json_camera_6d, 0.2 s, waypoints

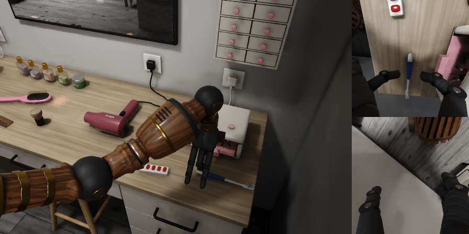R 44 688 377, 0 75 66, -41 -60 69, 126, tips 0 -75 145, 23 74 147, 0 74 147, -23 74 147. L 91 137 823, 2 78 63, 36 -59 72, 38, tips 0 29 129, 23 -103 129, 0 -27 130, -23 -103 129. Camera 1492, 0 -75 -66
{"right": {"position": [0.044, 0.688, 0.377], "rotation": [-0.913, 0.272, -0.305, -0.409, -0.600, 0.688], "gripper": 0.126, "thumb": [0.000, -0.075, 0.145], "index": [0.023, 0.074, 0.147], "middle": [0.000, 0.074, 0.147], "ring": [-0.023, 0.074, 0.147]}, "left": {"position": [0.091, 0.137, 0.823], "rotation": [-0.933, -0.210, 0.293, 0.360, -0.595, 0.719], "gripper": 0.038, "thumb": [0.000, 0.029, 0.129], "index": [0.023, -0.103, 0.129], "middle": [0.000, -0.027, 0.130], "ring": [-0.023, -0.103, 0.129]}}

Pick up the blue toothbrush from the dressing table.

{"right": {"position": [0.044, 0.688, 0.377], "rotation": [-0.913, 0.272, -0.305, -0.408, -0.600, 0.688], "gripper": 0.126, "thumb": [0.000, -0.075, 0.145], "index": [0.023, 0.074, 0.147], "middle": [0.000, 0.074, 0.147], "ring": [-0.023, 0.074, 0.147]}, "left": {"position": [0.091, 0.146, 0.831], "rotation": [-0.933, -0.234, 0.272, 0.359, -0.618, 0.699], "gripper": 0.038, "thumb": [0.000, 0.028, 0.128], "index": [0.023, -0.103, 0.130], "middle": [0.000, -0.027, 0.130], "ring": [-0.023, -0.103, 0.130]}}
